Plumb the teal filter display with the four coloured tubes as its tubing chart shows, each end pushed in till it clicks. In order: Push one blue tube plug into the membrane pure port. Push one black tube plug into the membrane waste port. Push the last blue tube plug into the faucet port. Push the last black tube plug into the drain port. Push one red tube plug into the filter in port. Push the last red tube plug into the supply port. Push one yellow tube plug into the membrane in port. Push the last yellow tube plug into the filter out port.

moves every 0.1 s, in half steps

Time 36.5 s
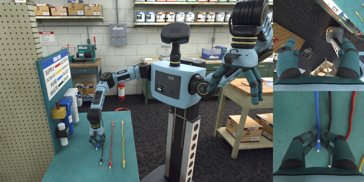C521 R439675478499599511600501502003t519491633i519511632m481514631r481486632e449591542 L576547373500600500434500576112t519566631i519434631m481434631r481566631e622522427

Rt500509496i500488495m500490497r500511496
Rt500521488i500470482m500472486r500529485
Rt500531478i500457466m500459471r500541471
Rt500534475i500455461m500457466r500543466
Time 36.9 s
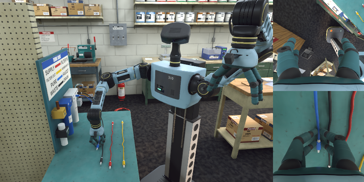C521 R439675478499599511600500502002t519491633i519510632m481513631r481488631e450591542 L576547373500600500434500576112t519566631i519434631m481434631r481566631e622522427

Rt500534476m500457467
Ri500456462r500542467
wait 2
R499486504
R499464506
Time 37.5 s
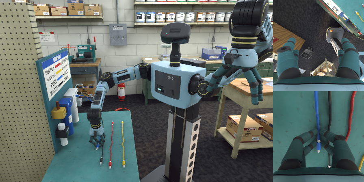C521 R439674478499599511600500502001t519491632i519509632m481512630r481489631e449591542 L576547373500600500434500576112t519566631i519434631m481434631r481566631e622522427

R498432512500506498500
R497406525499512496500
R494388547499522492500
R491380572497530490500
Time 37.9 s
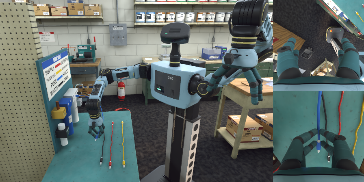C521 R439658483503599510600498494001t519491632i519509632m481512630r481489631e448585549 L576547373500600500434500576112t519566631i519434631m481434631r481566631e622522427

R487388599496536486500e506456610
R483400617496540484500e518460621
R481410628496544484500e531468627
R479416632494546485500e540474622
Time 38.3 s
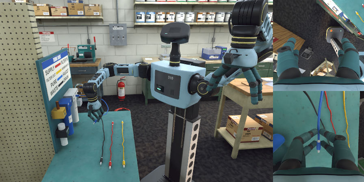C521 R435641502512599505595490471001t519491632i519509632m481512630r481489631e450578569 L576547374500600500434500576112t519566631i519434631m481434631r481566631e622522427

R479418634492548483500
R482418636490550483500
R482420638490552483500
R482420638488552485500
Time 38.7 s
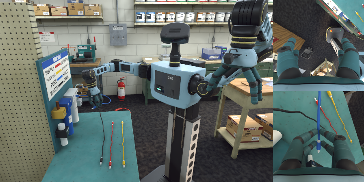C521 R432629522520598495583481448001t519492632i519509632m481512630r481489631e461575590 L576547374500600500434500576112t519566631i519434631m481434631r481566631e622522427

R480422638488554485500
R480428640486554488500
R479444644485554490500
R479468648485552490500e576510557
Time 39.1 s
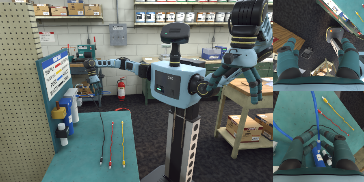C521 R428617545523595479561470427001t519492632i519509632m481512630r481489631e475575604 L575547374500600500434500576112t519566631i519434631m481434631r481566631e622522427

R479504648485552492500e575516547 Le496502501
R478540642485550494500
R481574628485548496500
R484600611486546498500
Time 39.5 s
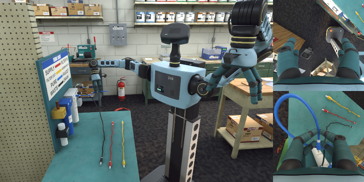C521 R424624571517591462533458415001t519492632i519509632m481512630r481489631e487577611 L575547374500600500434500576112t519566631i519434631m481434631r481566631e621522427

R482620577488542500500
R473628542488538500500
R447606513490534501500
R421576498492528503500
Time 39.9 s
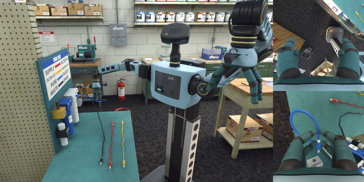C521 R417643578509587452514451414001t519492632i519509632m481512631r481489631e488579611 L576547374500600500434500576112t519566631i519434631m481434631r481566631e621522427

R416544493496518503500
R429524493500510502500
R457510496
hold
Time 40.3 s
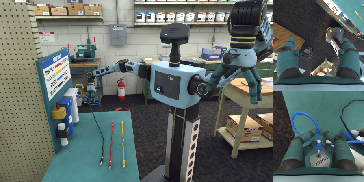C521 R406648577506587450509450414001t519492632i519509632m481512631r481489631e477579605 L575547374500600500434500576112t519566631i519434631m481434631r481566631e621522427

R496500501
hold
R500500500
hold
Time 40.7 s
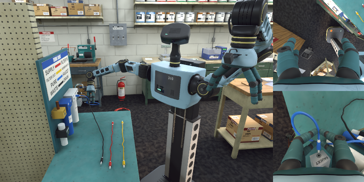C521 R405648577505587451509450414001t519492632i519509632m481512631r481489631e476579605 L576547374500600500434500576112t519566631i519434631m481434631r481566631e621522427

R496500499500498500500
R486500498500496500500
R478500499500496498500
R474500499
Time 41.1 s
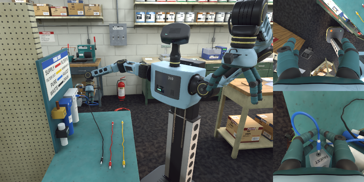C521 R403648576507587451510450414001t519492632i519509632m481512631r481489631e473579602 L576547374500600500434500576112t519566631i519434631m481434631r481566631e621522427

R476500499500498500500
R482500498
R486498500
R490498499
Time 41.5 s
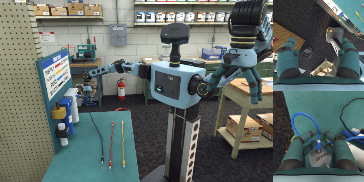C521 R400648576507587451511450414001t519492632i519509632m481512631r481489631e469579599 L575547374500600500434500576112t519566631i519434631m481434631r481566631e621522427

R492500499
hold
hold
hold
R490500501
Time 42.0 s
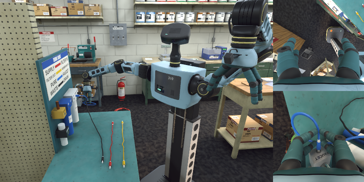C521 R399648576507587451511450414001t519492632i519509632m481512631r481489631e468579597 L576547374500600500434500576112t519566631i519434631m481434631r481566631e621522427

R482498500
R476498499
R475500497
R477500497
